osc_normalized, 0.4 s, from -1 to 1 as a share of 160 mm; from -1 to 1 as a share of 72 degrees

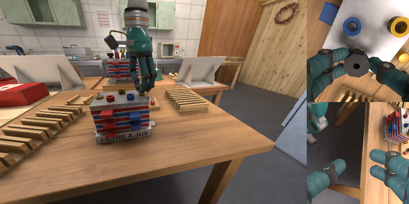R 296 -223 281, -10 73 -68, 55 61 57, 30, tips 0 -24 145, 12 23 147, -12 23 146. L 444 221 153, 0 -1 -100, 41 91 -1, 23, tips 0 21 145, 12 -19 146, -12 -21 146. Base. Head 28 27. Camera 189 43 252, 79 42 -45, 47 -88 0

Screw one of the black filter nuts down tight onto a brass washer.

[0.000, 0.000, 0.000, 0.000, 0.000, 0.000, 0.52, 0.000, 0.000, 0.000, 0.000, 0.000, 0.000, 0.000, 0.000, 0.000, 0.002, -0.002, 0.000, 0.006, -0.003, -0.659, 0.87, 0.000, -0.042, -0.024, 0.000, 0.027, -0.018, 0.000, 0.032, -0.013, 0.000, 0.000, 0.000, 0.000, 0.000]
